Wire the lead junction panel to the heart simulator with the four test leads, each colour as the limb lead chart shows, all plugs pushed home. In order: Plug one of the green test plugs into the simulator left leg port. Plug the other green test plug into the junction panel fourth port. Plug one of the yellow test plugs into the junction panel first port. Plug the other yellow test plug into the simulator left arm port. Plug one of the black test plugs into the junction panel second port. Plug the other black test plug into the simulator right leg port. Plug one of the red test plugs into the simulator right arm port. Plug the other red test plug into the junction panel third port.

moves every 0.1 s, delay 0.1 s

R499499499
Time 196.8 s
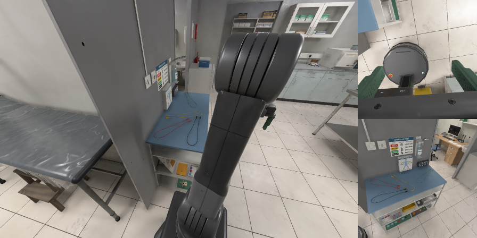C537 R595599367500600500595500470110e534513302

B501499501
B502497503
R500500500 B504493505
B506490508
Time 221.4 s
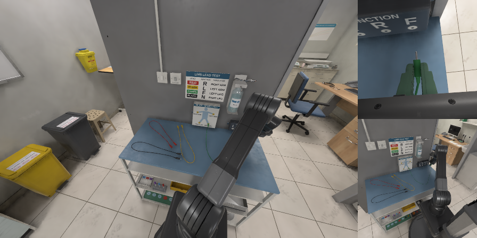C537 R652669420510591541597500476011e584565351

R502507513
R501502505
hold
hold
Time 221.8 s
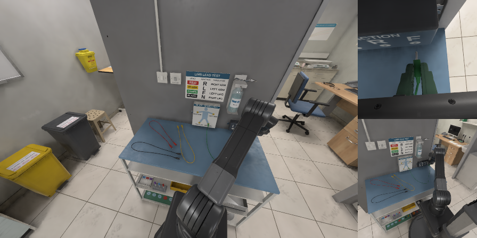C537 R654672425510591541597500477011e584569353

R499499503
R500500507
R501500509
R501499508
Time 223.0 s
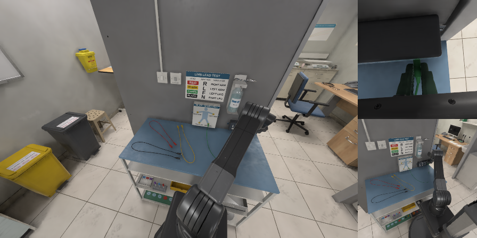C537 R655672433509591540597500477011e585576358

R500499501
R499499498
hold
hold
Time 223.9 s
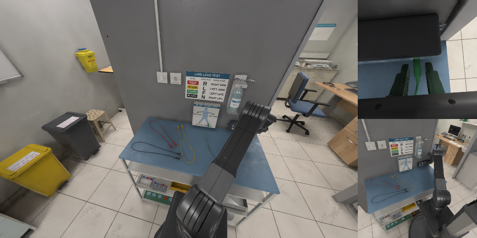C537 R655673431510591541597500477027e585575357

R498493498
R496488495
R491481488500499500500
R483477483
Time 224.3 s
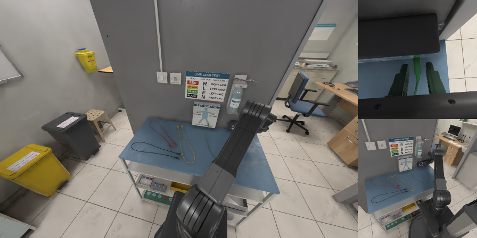C537 R654669430510591541597500477027e583569354

R470481479501498500500
R458490478502496500500
R452494478502495500500
R449496479501495500500
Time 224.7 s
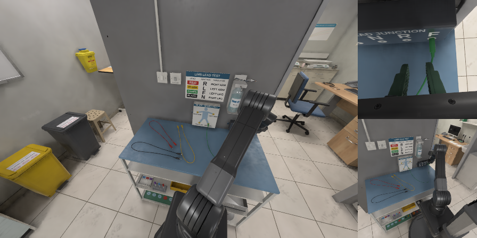C537 R640663421508590543598500482027e575553348

R446497485501495499500
R445497491501495500500
R444498497502495500500
R444498501502495500500
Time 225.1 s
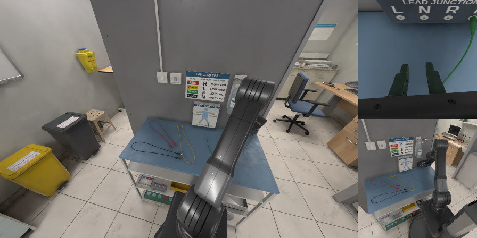C537 R617662415505589546599500489027e563542345

R444498504501495500500
R445498506501496500500
R445499508502496500500
R445499510502495501500
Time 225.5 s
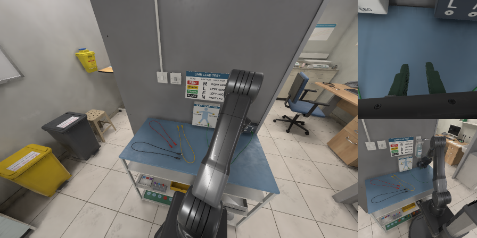C537 R593661418503588548600499495027e551536345

R445500511502495501500
R446499513502495500500
R446500514502495500500
R447501516502495500500
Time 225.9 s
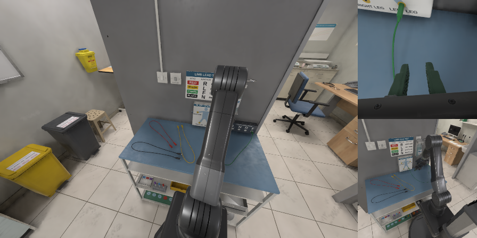C537 R569661423499586551600500503027e539535347

R448502518502495501500
R448503520501495501500
R450504523502495500500
R451505526502495500500
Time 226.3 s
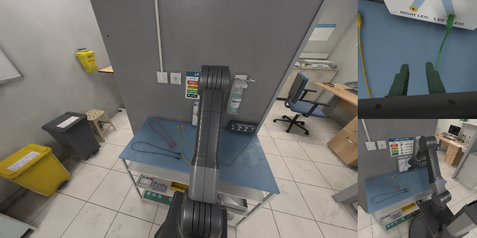C537 R546663432495585552599500510027e527537352

R453506528502495501500
R455508530502495501500
R459509534502496501500
R462510536502496500500
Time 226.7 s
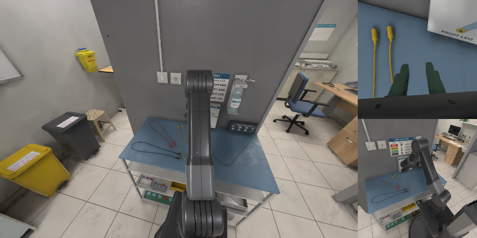C537 R526666445490584554598500517027e517544360

R468510534502496500500
R475508529502496501500
R484505521502497501500
R491503512
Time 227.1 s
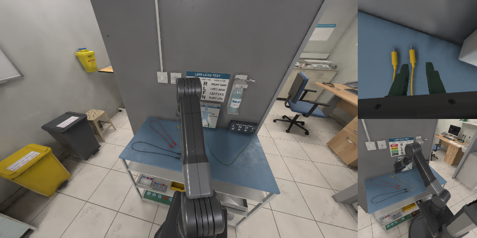C537 R513671459487582555597500523027e511552366

R496501505
hold
hold
hold
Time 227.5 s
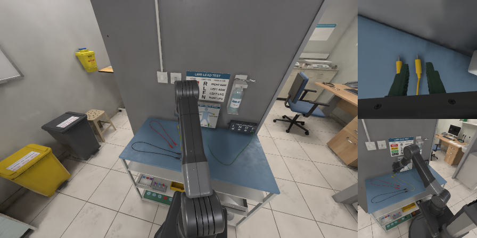C537 R511672461487582556597500523027e510554367

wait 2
R502499499
hold
R502499499
hold
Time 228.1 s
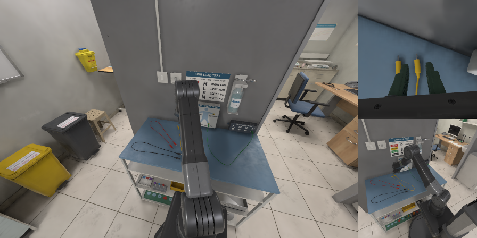C537 R511672461487582556597500523027e511554367

hold
R500503500
R499509502
R498517503500499500500
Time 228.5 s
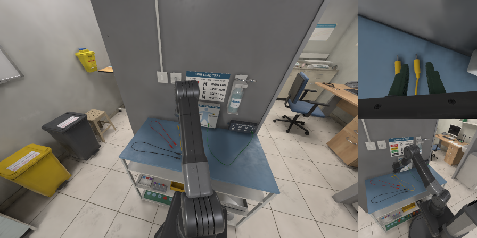C537 R511674462487582556597500523027e511555369

R498522504
R500519502
R500512500
R500505499
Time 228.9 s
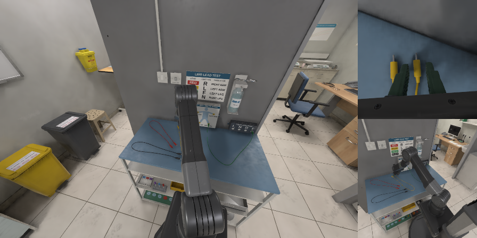C537 R511682463486582555597500524027e510561372

hold
R501499499
R501499499500500500473
hold
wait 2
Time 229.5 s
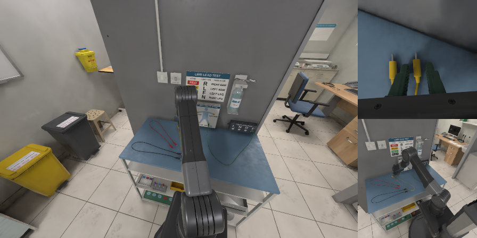C537 R511683463486582555597500524024e510562373

hold
hold
R500498499
R500493499
R501486498
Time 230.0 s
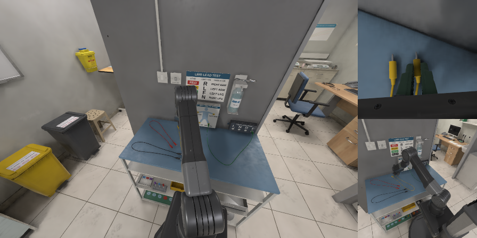C537 R511682463486582555597500524011e510561372

R506476497
R513468495501502500500
R526466489500504500500
R538471484500505500500
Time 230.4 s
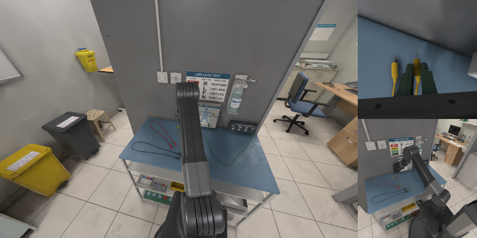C537 R515671462487582556597500522011e514552366

R546479481500506500500
R550485480500507500500
R551490479500507500500
R552493478500507500500
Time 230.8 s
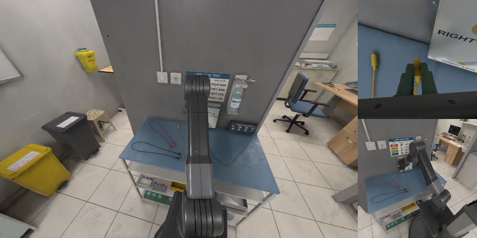C537 R535663454492582557599500513011e524544360

R553496478500507500500
R553497479500507500500
R552498479500507500500
R552499478500507499500
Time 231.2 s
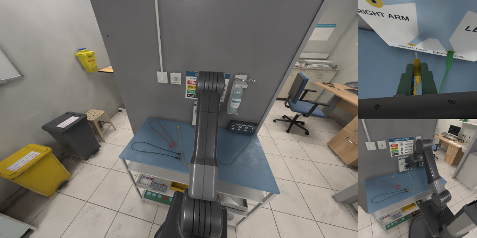C537 R558661445498582558600500503011e536541356

R552500478500507499500
R552500478500507500500
R553500478499507500500
R553501479499507500500
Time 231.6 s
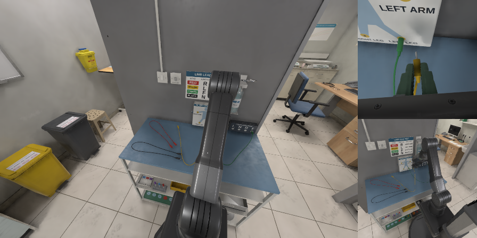C537 R581662436504582557600500492011e547541352

R552503479500506500500
R551505480500507500500
R548508485500507499500
R542511493500505499500
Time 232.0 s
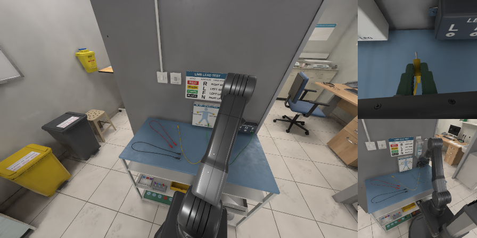C537 R604664428510582556598501482011e559544350

R531515505500504500500
R521516516
R511512517
R504507512
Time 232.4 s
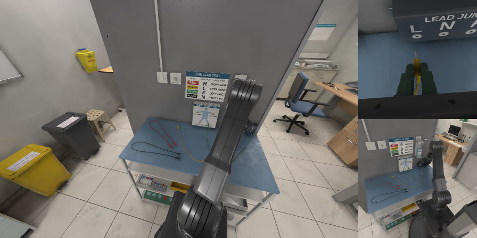C537 R617670431512582555597500477011e565553355

R500502506
R499500502
hold
hold
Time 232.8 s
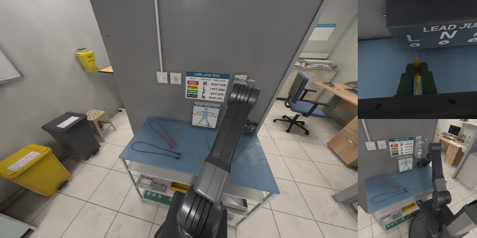C537 R617672434513582556597500477011e565554356

hold
hold
hold
R498499499
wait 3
R500500503
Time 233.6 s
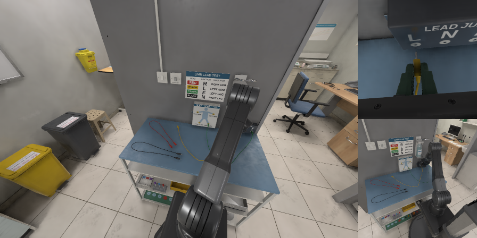C537 R617672434513582556597500477011e565554356

R501500507
R501500508
R501500508
R501499507
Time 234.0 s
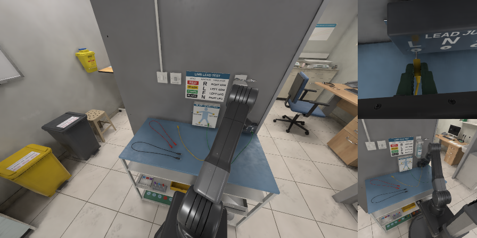C537 R618672437513582556597500477011e565556358

R501499507
R501499507
R501499508
R501499508
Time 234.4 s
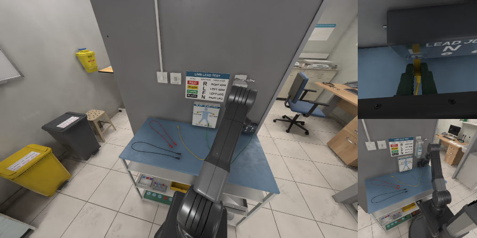C537 R618672440512583555597501477011e566558359

R501499509
hold
hold
R500499501
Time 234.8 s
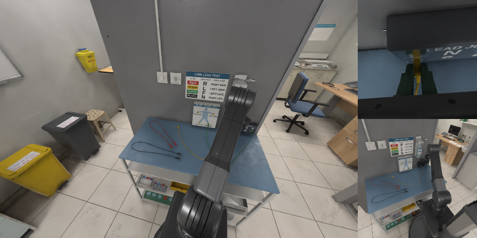C537 R618672441512583555597500477011e565558360

R499499499
R499499498
hold
hold
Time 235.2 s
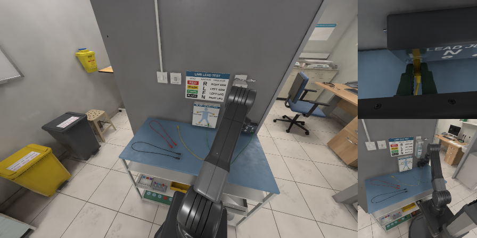C537 R618672440513582556597500477011e565558359

hold
hold
R498499498
hold
hold
R498499498500500500516
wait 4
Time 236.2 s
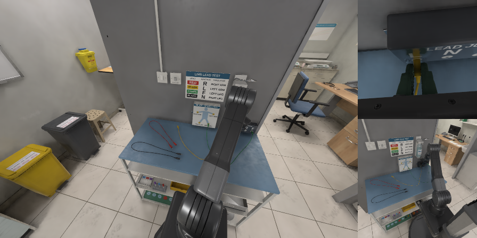C537 R618672440513582556597500477018e565558359

R500498499
R500497498
R498493495
R494486489499500500500
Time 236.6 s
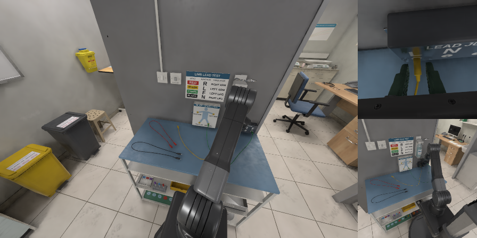C537 R618672439513582556597500477027e565556358

R489480483498499500500
R478480477495498501500
R466486474492496502500
R456491475490495502500
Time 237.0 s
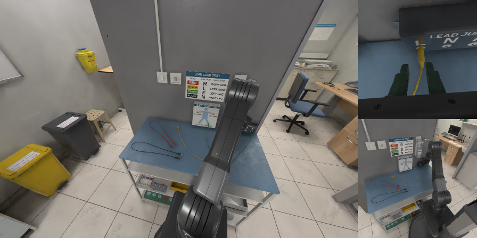C537 R611664431511585552598500479027e559546352

R452494477490495502500
R449496482490494501500
R447497489492494501500
R446498495493494501500
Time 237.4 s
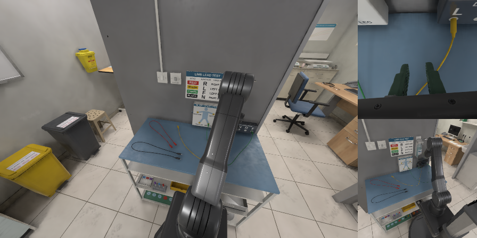C537 R590662423505592539599500488027e547539349

R446498500494494501500
R446498504496495501500
R447499507497495500500
R448499509497494500500
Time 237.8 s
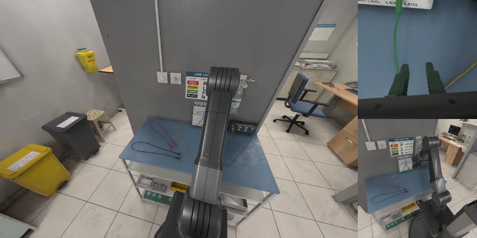C537 R567661423502594533600500496027e535536350

R448499511498494501500
R449500513499495501500
R449501515499495500500
R450503517500494500500
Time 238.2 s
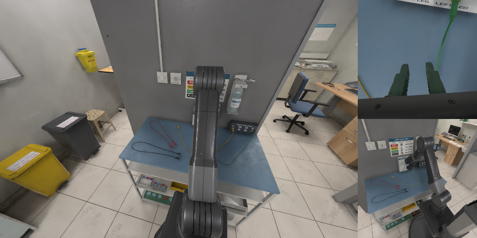C537 R544662429499595530600500504027e523537353

R451504519501494500500
R453506523502494501500
R454507526503494501500
R457509529504494501500
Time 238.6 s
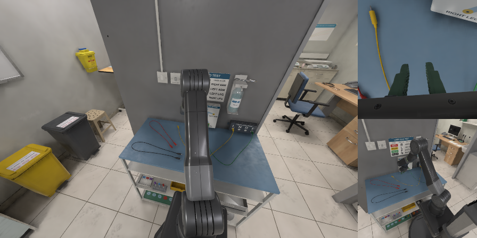C537 R523664438496595531599500513027e513542358

R460511531505494501500
R466512532506495502500
R473512530506496502500
R481509524505496501500
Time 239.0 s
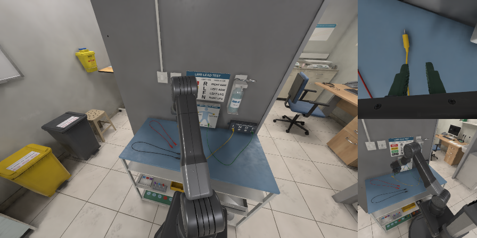C537 R506669452492593537598500521027e506551365

R489506515504497501500
R494502507
R498500502
hold
